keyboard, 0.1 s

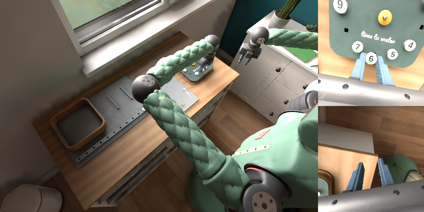R 553 878 806, 0 100 0, 92 0 -40, 30. L 291 903 767, 0 100 0, 76 0 65, 23. Base. Camera 968, 1 88 48, 100 -1 0

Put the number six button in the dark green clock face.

L> f1 x23
